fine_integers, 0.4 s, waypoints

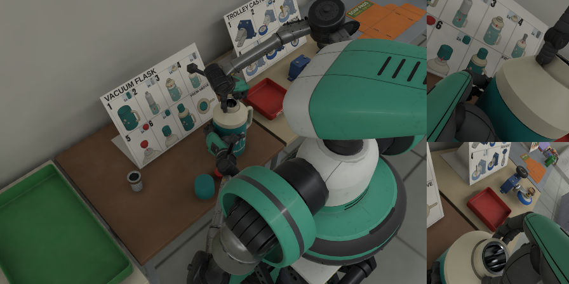R 461 -122 235, 0 0 -100, 26 -97 0, 52, tips 13 10 124, 24 77 125, 5 77 125, -10 41 57, -21 40 52. L 452 -97 121, 33 -87 -36, -93 -36 -1, 96, tips 15 14 122, 21 -109 123, 4 -107 125, -12 -104 123, -28 -100 104. Base. Camera -174 486 1130, 48 -40 -78, -65 -76 -2
46101,-12169,23524,31136,4061,-11,5190,1328,1032,12416,2368,7724,12515,545,7719,12501,-953,4053,5742,-2116,3996,5183,45175,-9664,12051,17810,-12363,12309,9600,1499,1424,12206,2088,-10945,12273,407,-10706,12508,-1229,-10353,12253,-2823,-10029,10450,0,0,0

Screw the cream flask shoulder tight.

46174,-12044,23516,29850,-9745,-18,3736,1823,4017,11923,2192,6131,12215,544,6201,12096,-1055,4143,5662,-2130,4125,5116,45165,-9728,11996,17809,-12371,12307,9207,1296,-1286,12609,2030,-9319,12786,403,-9706,12644,-1211,-9874,12356,-2824,-10055,10487,9,9,-2
